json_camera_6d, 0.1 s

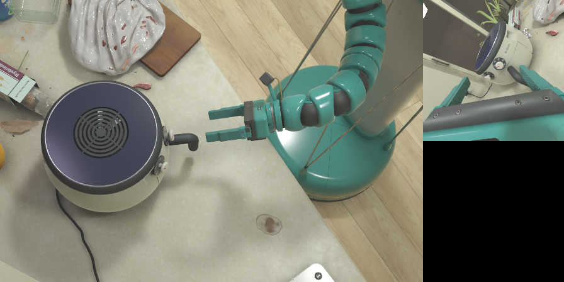R 3 -35 1323, -98 14 12, 5 -43 90, 110. Camera 1422, 5 -34 -94
{"arm": {"position": [0.003, -0.035, 1.323], "rotation": [-0.177, -0.894, -0.412, 0.047, -0.426, 0.904], "gripper": 0.110}}

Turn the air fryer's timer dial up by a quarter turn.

{"done": true}
